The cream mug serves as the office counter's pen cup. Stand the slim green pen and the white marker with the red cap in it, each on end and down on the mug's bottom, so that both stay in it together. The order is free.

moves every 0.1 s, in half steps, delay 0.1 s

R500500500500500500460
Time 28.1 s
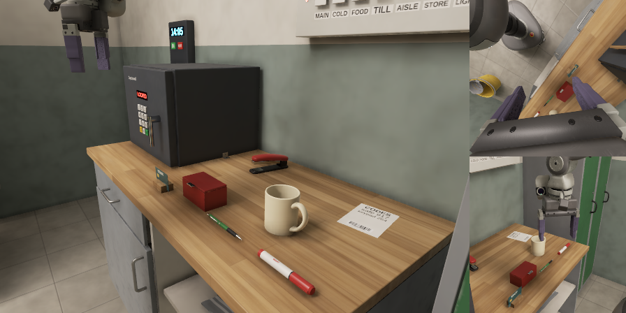C518 R417511436500600500515500599094e364404392

R507504497500500500460
R515510491500498500460
R535522482498492499500
R557538470498482496500
R582554457493462493460
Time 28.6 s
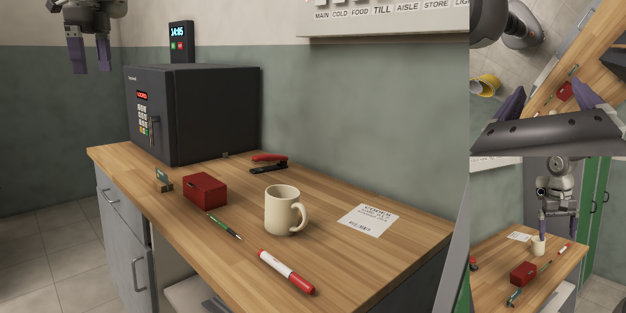C518 R419512435500600500514500599080e365404392

R602566446488442490475
R619576435481422488500
R629582430475408487500
R637588425472398487500
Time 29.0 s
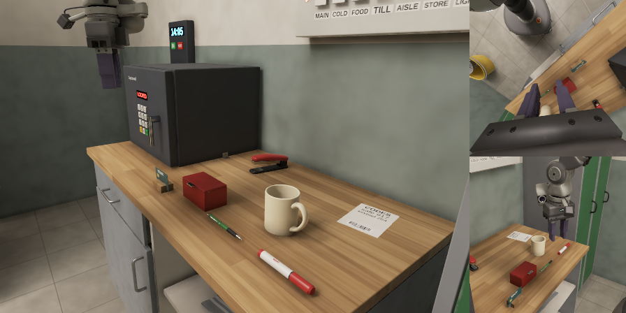C518 R435523427506600494483507598033e380410396

R641588423469394490500
R641590423467394493500
R641590423464396494500
R642590424460396496500
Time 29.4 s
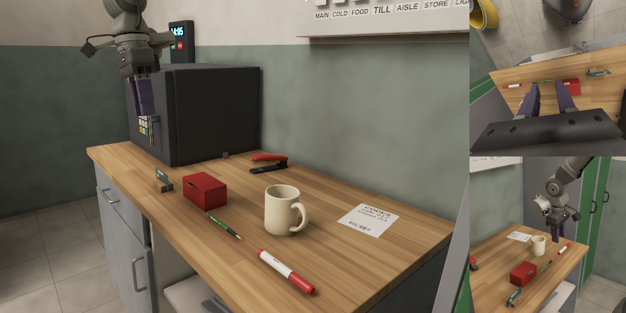C518 R457536415516597484435523573033e397419399

R642588424458398499500
R642588424454398502500
R641590423452400505500
R640592425448402507500
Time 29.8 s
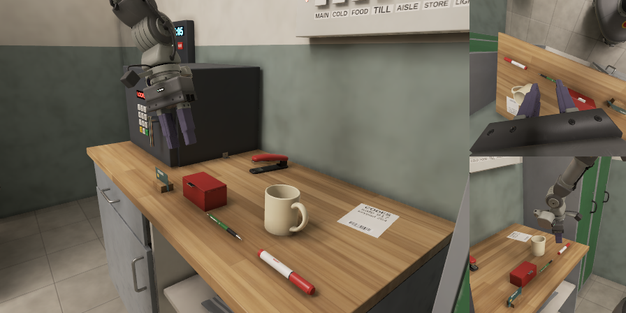C518 R478550404527593475409533523033e412433400

R638592424445404508500
R633592428446408511500
R626592431448416512500
R612588438456432510500
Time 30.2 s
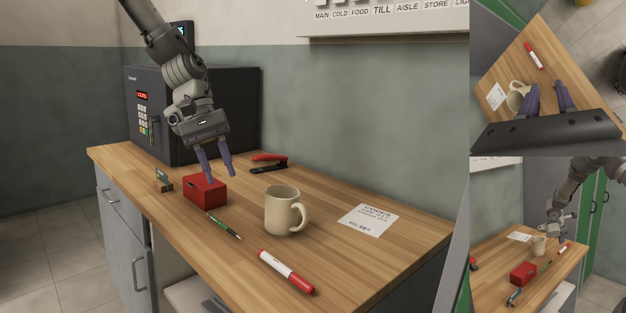C518 R499564392537586466409526468033e425452399

R595582446467452508500
R571568459479470503500
R547552470
R527534484
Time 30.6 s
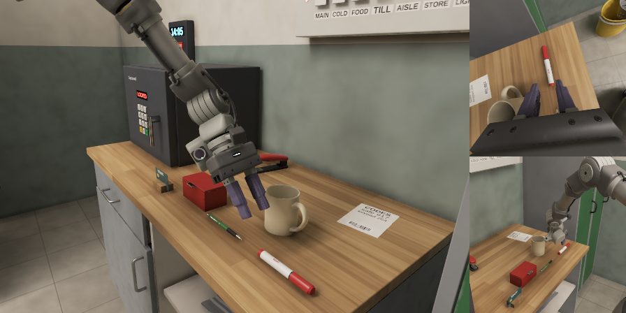C518 R513577384542582461419514442033e432467396

R514518492
hold
hold
hold
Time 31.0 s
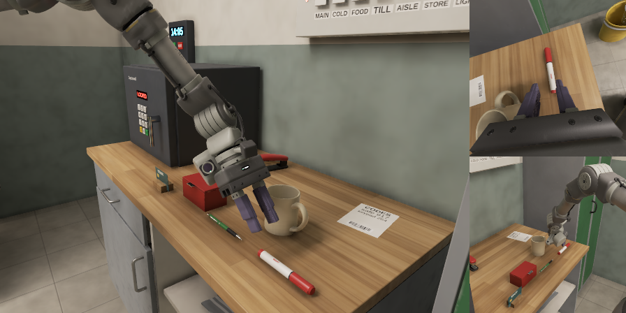C518 R515580383543581461421514441033e433470396

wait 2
R500500500
R499508497
R500520496
R504540490
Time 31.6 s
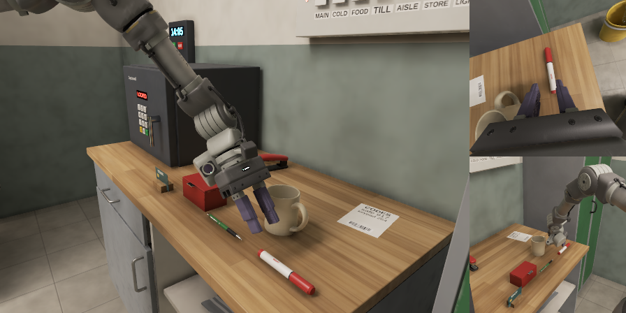C518 R516581382543581461421514441033e433471396

R509558486
R511570483
R511568483
R509552486
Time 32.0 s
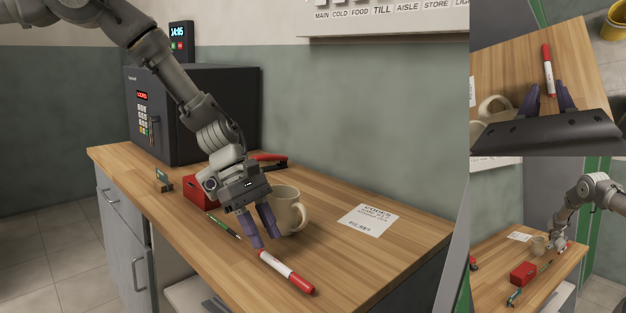C518 R517590380543581461421514441033e435480395

R505534489
hold
hold
R500502500
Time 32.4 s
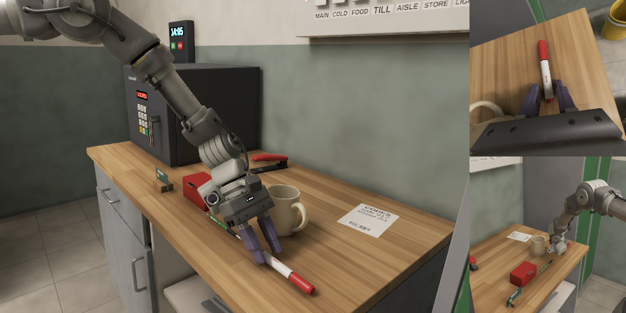C518 R518595379543581461421514441033e436484395

hold
hold
R500500500500500500467
hold
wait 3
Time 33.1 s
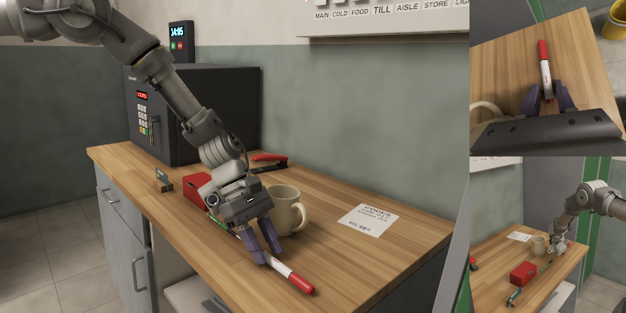C518 R518595379543581461421514441016e436485395

hold
R500490500
R500478500
R499452502504502498500
R500422504512508496500
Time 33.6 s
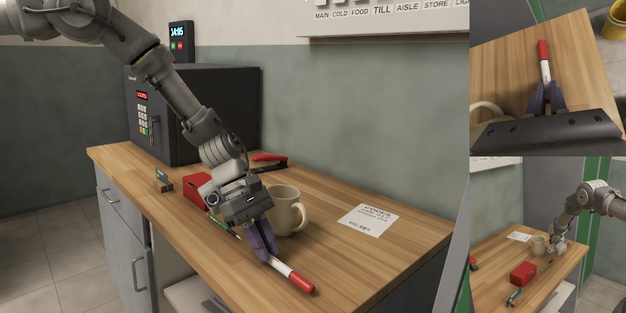C518 R518593379543581461421514441015e436482395

R501394510531518491500
R503378518555532487500
R507372530577544487500
R511368542590554488500
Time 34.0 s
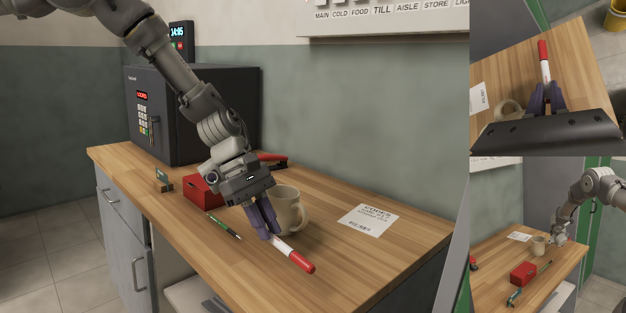C518 R518579381544585471416527453015e433466387

R519368557596558494500
R526370571599560501500
R533378587599560508500
R539392603599560515500
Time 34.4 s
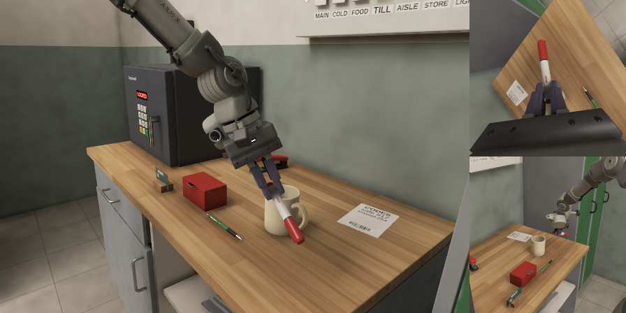C518 R520560389542591501409542498015e430457368

R544410615597558523500
R545430620592556530500
R545450613581548530500
R540468601562536525500
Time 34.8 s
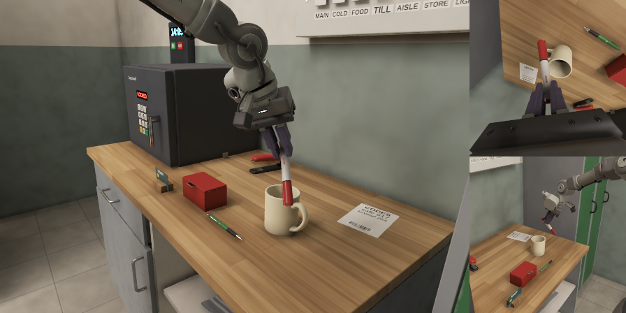C518 R527547406537587533412521542015e432465362

R533482580543524518500
R523492557
R514496535
hold
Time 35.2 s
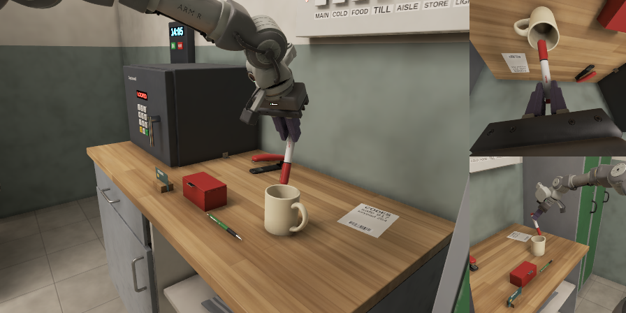C518 R532544418534581547417502556015e434473366

R502498508
hold
hold
hold
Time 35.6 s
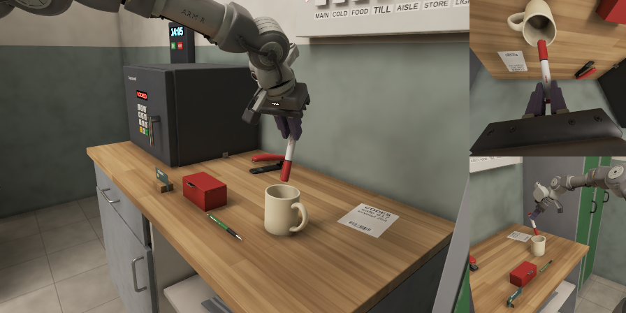C518 R532543420534581548418501557015e435473367

hold
R498510499502500501500
R498524496
R495552492502502501500
R493578489
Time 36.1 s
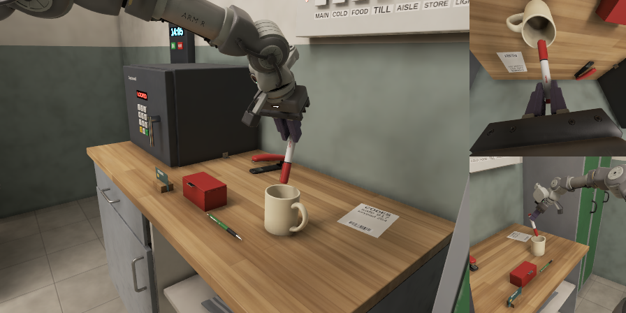C518 R532546419534581549418500557015e435475366

R490600486
R490610486
R490602486
R491586487
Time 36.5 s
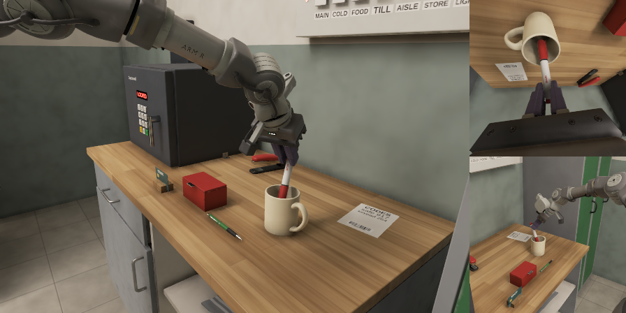C518 R531562417534581549418500557015e436484365

R494562491
R495542492500500500515
hold
hold
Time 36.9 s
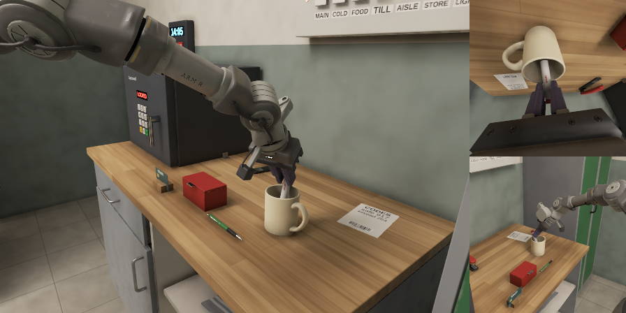C518 R530570416534581549418500557015e436489364

hold
hold
hold
R499500502
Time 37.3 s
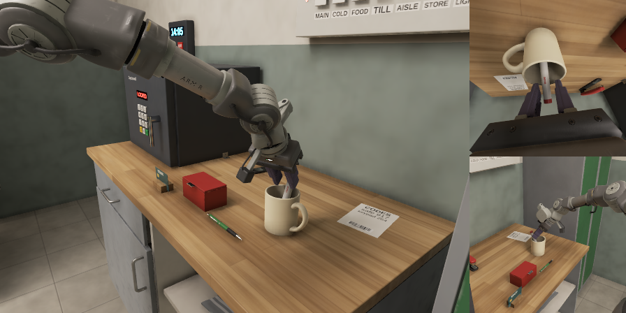C518 R530571416534581549418500557030e436489364

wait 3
R496488495
R490474489500500500504
R474450481494496498500
R457438478487492494500
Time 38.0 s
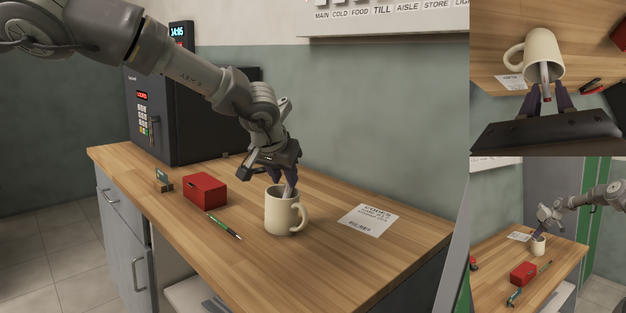C518 R529568415534581548418500557030e436485362

R435454487465476488500
R421482498443460481500
R413508511426446479500e482384581
R409522516417438481500
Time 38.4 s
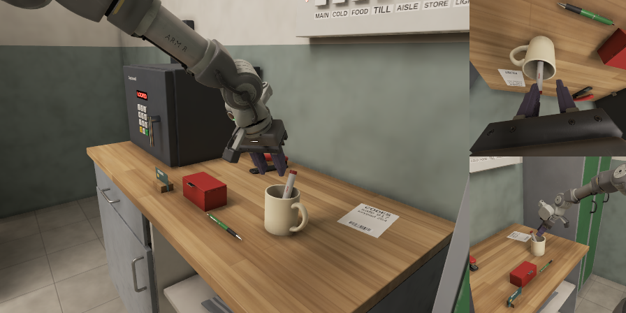C518 R518563414534588534411519541034e433467365

R409526516414434486500
R411528517413430492500
R413530518410430500500
R415532519410430507500
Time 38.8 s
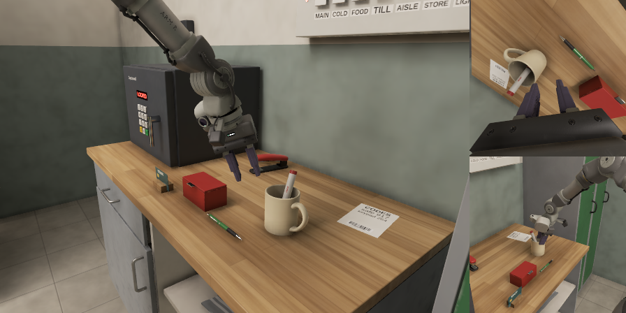C518 R505568417533594505406533495034e430456386

R416536518413430514500
R421540517417432519500
R430546513428442521500
R443550511442456520500
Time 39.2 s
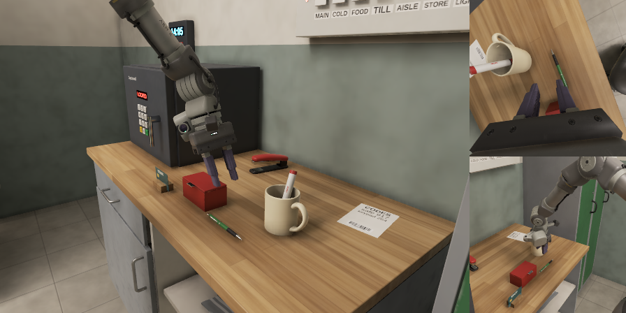C518 R492574419529592475414514452034e426457405

R460546508463472514500
R475540506
hold
R494512501
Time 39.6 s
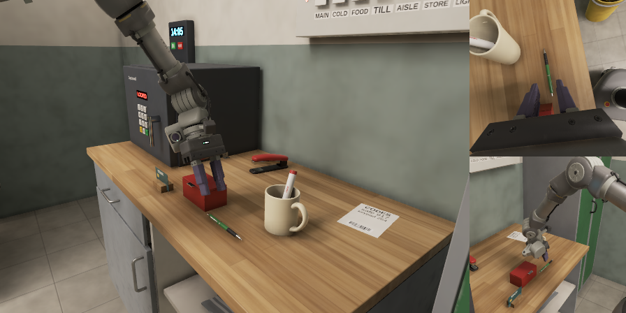C518 R487581420527589464420500440034e426463412

hold
R498502499
hold
hold
R501508498
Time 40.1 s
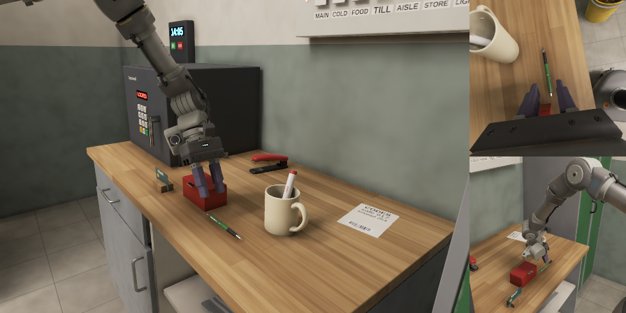C518 R487581420527589464420500440034e426464412

R501520498
R503542495
R504560493
R504570490
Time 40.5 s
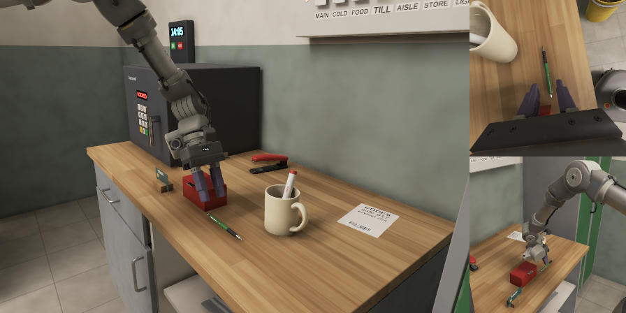C518 R488586420527589464420500440034e427468413

R505568492
R502554494
R502534497
R501518498
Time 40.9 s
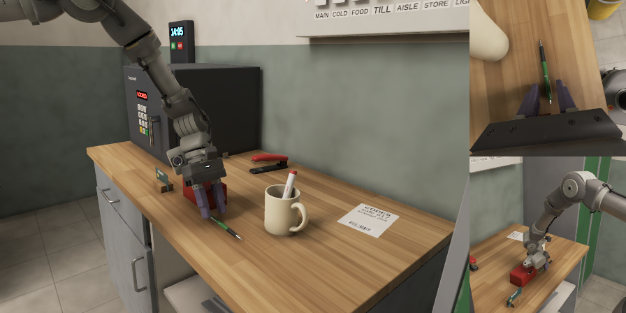C518 R488595418527589464420500440034e429475414

hold
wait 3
R500500500500500500466
hold
hold
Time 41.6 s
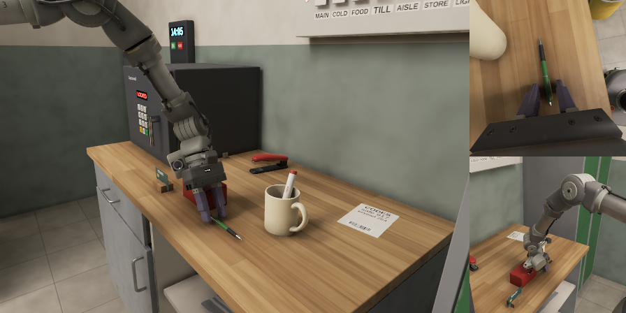C518 R488597418527589464420500440034e429476414

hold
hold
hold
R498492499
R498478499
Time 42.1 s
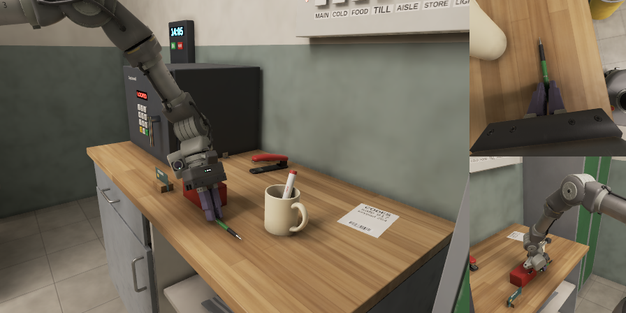C518 R489597418527589464420500440011e429476414

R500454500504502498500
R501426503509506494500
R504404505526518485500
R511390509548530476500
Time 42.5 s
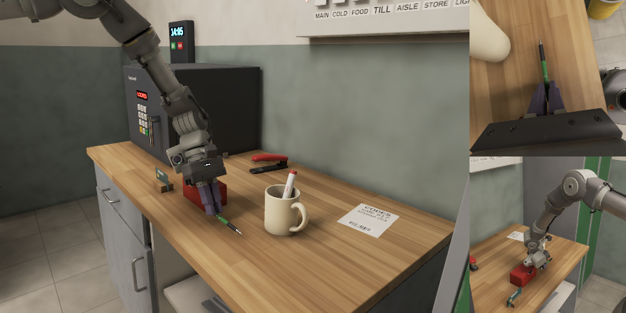C518 R489590419528590466419503441012e428468412

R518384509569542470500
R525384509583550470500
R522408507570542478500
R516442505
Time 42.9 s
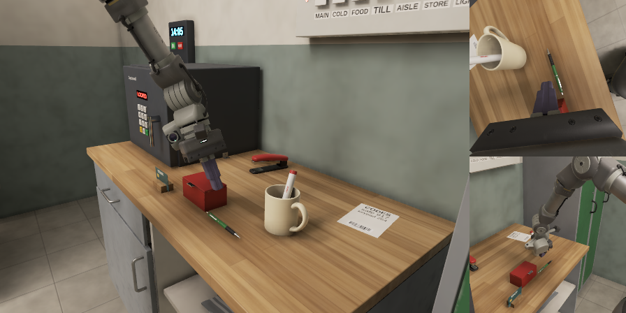C518 R491573420537592490412532466000e423449404

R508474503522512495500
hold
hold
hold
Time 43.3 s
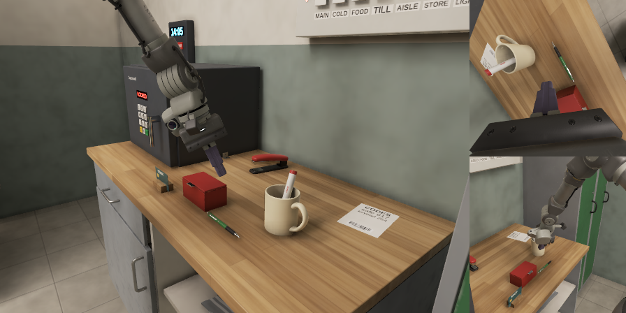C518 R493568421540592500411539478000e422446401

hold
R496510502496498502534
R492524502490492505500
R483548504476482511500
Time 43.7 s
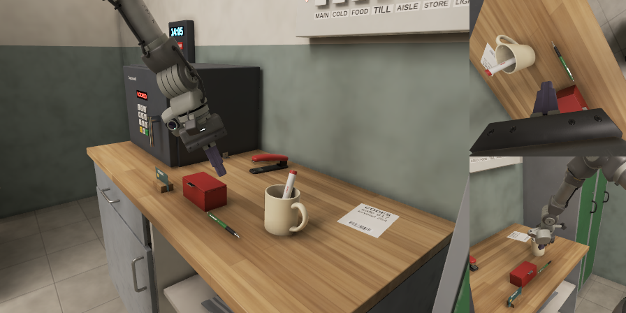C518 R492569421539592499411538477000e422447401

R479570503462472519500
R477594502450460530500
R477608500443454538500
R483610497452460536500
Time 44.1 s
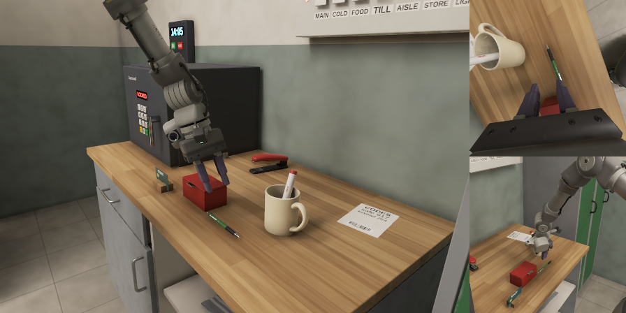C518 R489581421529594484413519454034e428459403

R486602496464470527500
R492580497
R495556497490492508500
R498532499
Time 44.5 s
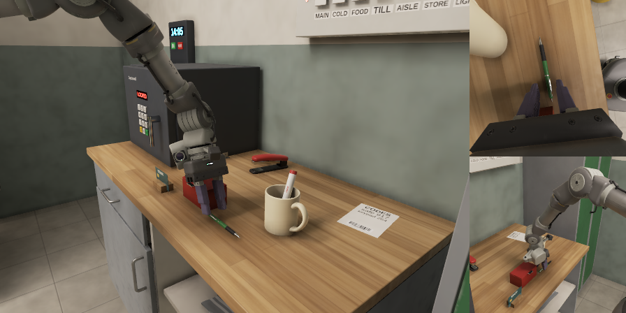C518 R488595421520594473419501442034e432475406

hold
hold
hold
hold
R500498500500500500466
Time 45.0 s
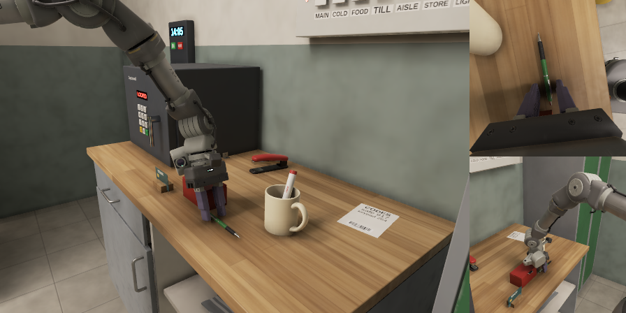C518 R488597421520594472419500441034e432476407

hold
hold
hold
hold
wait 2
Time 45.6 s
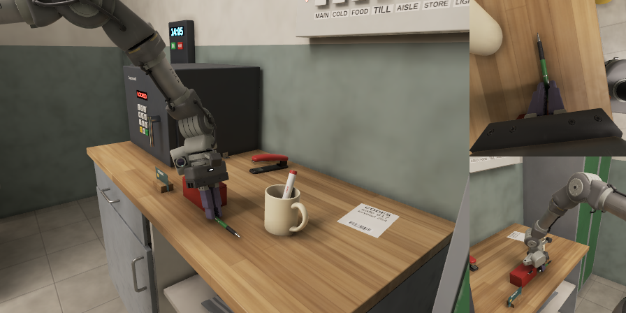C518 R488597421520594472419500442010e432476407

hold
R500494500
R500482500
R500458500502502497500
R500430500507506493500
R503410502518518486500
R510400504534534472500
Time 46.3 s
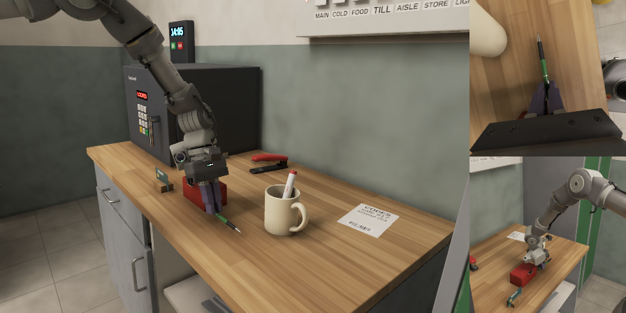C518 R488590421522594474418503443010e430468405

R516396505551548464500
R522396507563556459500
R529396506572560460500
R535398505577560464500
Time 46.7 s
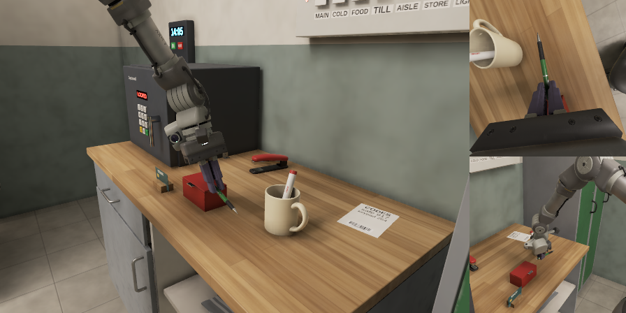C518 R491575422535593491410530468010e424451404

R543400503581560468500
R554400501585558473500
R563406497589554478500
R574414495592550485500
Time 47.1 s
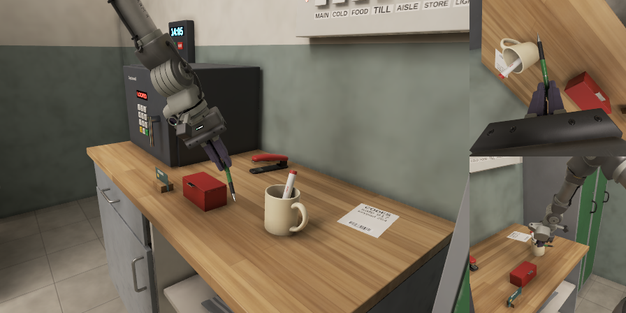C518 R497560422551585516414549514010e419441400

R582424493595548489500
R591432491599544494500
R592444489596538497500e540556346
R593454488593532502500e541578349
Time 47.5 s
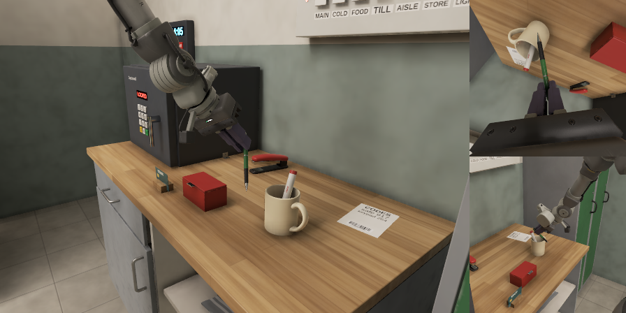C518 R509549422562568539426535557010e424444380

R587464486581524503500e535586369
R578474485563516504500e528586395
R563482486544510502500e521572426
R546490487
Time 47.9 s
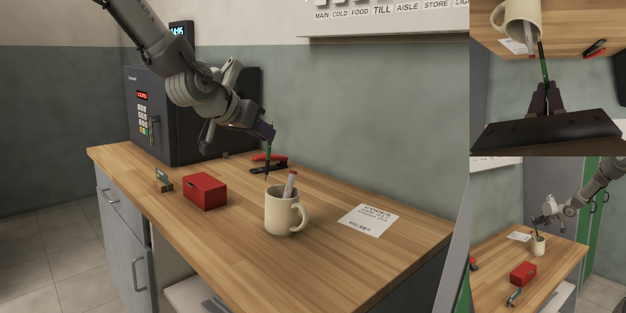C518 R522544420567550555434506575010e428456362

R529494492
R515498495
hold
hold
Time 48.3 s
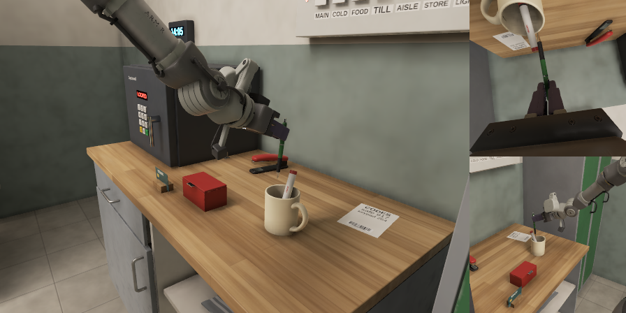C518 R527543419568545558435500576010e429460360

hold
hold
R500510500
R500526500
R498554499502500501500
